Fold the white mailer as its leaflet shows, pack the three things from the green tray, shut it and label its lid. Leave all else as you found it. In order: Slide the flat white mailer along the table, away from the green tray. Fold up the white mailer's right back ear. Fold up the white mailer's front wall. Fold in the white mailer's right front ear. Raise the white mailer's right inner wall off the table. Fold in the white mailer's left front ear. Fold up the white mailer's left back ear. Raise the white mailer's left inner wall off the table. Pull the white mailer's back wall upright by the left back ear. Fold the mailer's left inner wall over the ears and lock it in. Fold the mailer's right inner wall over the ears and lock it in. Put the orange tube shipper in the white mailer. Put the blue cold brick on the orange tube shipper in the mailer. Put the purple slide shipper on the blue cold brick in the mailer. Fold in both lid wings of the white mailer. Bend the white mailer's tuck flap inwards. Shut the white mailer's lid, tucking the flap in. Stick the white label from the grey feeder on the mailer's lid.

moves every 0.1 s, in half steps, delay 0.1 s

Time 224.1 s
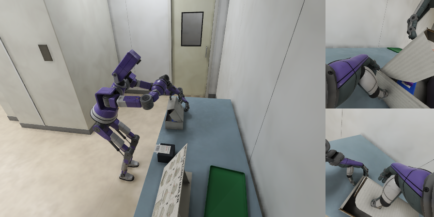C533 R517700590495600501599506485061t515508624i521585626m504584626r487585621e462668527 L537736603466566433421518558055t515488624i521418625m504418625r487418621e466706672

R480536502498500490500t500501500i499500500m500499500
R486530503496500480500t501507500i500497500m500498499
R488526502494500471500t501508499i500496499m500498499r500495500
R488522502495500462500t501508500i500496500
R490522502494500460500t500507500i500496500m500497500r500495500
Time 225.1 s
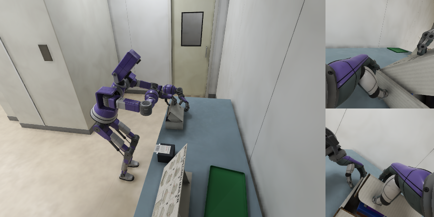C533 R512712591541591494590458487044t515518624i521577625m504577625r487575621e460677522 L537736603466566433421518558056t515488624i521417625m504418625r487418621e466706672

R498520500494502469500e502518508
R498522500494500469500e502518508 Li500502500
R496522501494500469500t501502500
R496522501497500472500
R498518500498500480500t501505500i500496500m500496500r500499500
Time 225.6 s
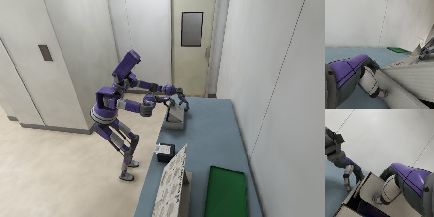C533 R511716591564576491576435489042t515520624i521576625m504577625r487575621e460682524 L537736603466566433421517558056t515488624i521417625m504418625r487418621e466706672

Li500503500
R504504499
R504502499498502498500m500499500
hold
Rt500504499
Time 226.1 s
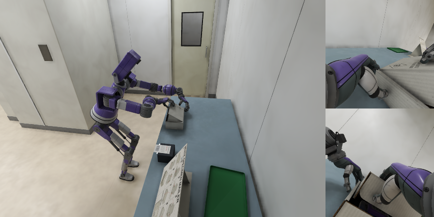C533 R511718591569572490571430489039t515521624i521574625m504575625r488574621e460684525 L537736603466566433421517558056t515488624i521417625m504418625r487418621e466706672

R500500500500500500500 Li499503500
hold
Rt501506499i500496499m500496499 Li500504500
hold
hold
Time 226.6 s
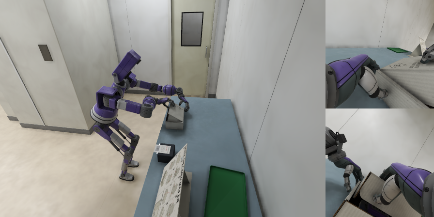C533 R510718591569572490571431489038t515521624i521574625m504575625r487574622e460684525 L537736603466566433421518558055t515488624i521418625m504418625r487418621e466706672

hold
R498510500t500504500i500498500m500498500
R496520501t500501500i500499500m500499500
R492524502501500504500t500500499i500501500m500501500
R490522500502500508500t500501500i500499500m500500499
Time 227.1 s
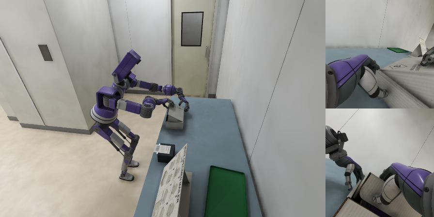C533 R509720592568572490572431489041t515518624i521575625m504575625r487574621e459686525 L537736603466566433421518558055t515488624i521418625m504418625r487418621e466706672

R494514499502500508500i500499500m500499500
Rt501505500m500499500
Rt501510499i500496500m500498500
hold
R500502500500500502500t500507499i500497500
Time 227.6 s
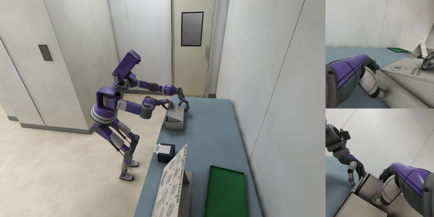C533 R508722592566575490574433489043t515517624i521576625m504576625r487575622e459687525 L537736603466566433421518558055t515488624i521418625m504418625r487418621e466706672

R493504495502500512500t500501500i500499500m500499500
R484506493503500524500t500498500i500500499m500499500e497492486
R482508493503500528500t500498500i500501500m500501500r500501500e497492486
R485510497503500528500t500498500i500501500m500501500r500502500e498496490 Li500501500
R490516500505500527500t500497500i500502500m500502500r500503500e497502493 Li500498500
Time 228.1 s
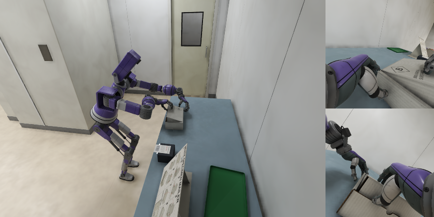C533 R505724591551586492585448488047t515516624i522578625m504578625r487576622e458686522 L537737603465566433421517558054t515488624i521421625m504418625r487418621e466707672

R492518502505500526500t500494500i500505500m500504500r500507500 Li500497500
R494518501505500524500i499506500m500505500r500507500
R496518501502500522500i499504500m500505500
R498518500501500516500t500499500i500501500
R500518500502500510500r500501500
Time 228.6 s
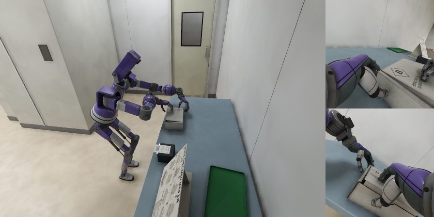C533 R502728591534594495593465486059t515510624i521584625m504585625r487583622e458687521 L537736603465566433421517558055t515488624i521418625m504418625r487418621e466706672

R500518498501500506500
R500514498
R500510500
Rm499499500
hold
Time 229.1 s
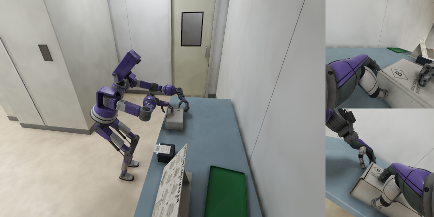C533 R502731591531595495594468486060t515510624i521584625m504586625r487584622e457689521 L537736603465566433421518558055t515488624i521418625m504418625r487418621e466706672

Rm500498500
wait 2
R499478494m500497501 L504494522501492494500
R499454486t500503500i500497500r500497500e501472485 L506486544502482487500t500497500i500503500m500503500r500503500
R498444480t500508500i500492500m500493500r500492500e500464478 L504474554503482485500t500491500i500508500m500509500r500508500
R497452472t500512500i500488500m500489500r500488500e495470473 L501462547505492485500t500488500i500512500m500512500r500512500
R501462455t500511500i500489500m500488500r500490500e486476458 L496438544513504483500t500496500i500502500m500501500r500505500
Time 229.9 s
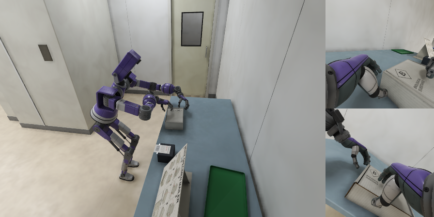C533 R502723588531595495594468486049t515515625i521578626m504580626r487578622e457683517 L539733611478570432417523551044t515483624i521424625m504424625r487423621e460705682

R507470440499500496500t500502500i500498500m500499500r500495500e477480445 L488416543519512484500i500501500m500501500
R510474427500500492500t501507499i500496499m500498499r500498500e466482431 L483410536522518486500t500497500i500503500m500503500r500502500
R513476412498498490500t500503500i500498500m500497500r500499500e454482419 L481418526524522485500t500496500i500505500r500505500
R515482399498498490500t500503499i500497499m500497499e440484414 L486440511524520485500t500496500i500505500m500505500
R517484391498498488500t500499500i499500500m500499500e427488410 L488458502522518486500t500499500i500501500m500501500
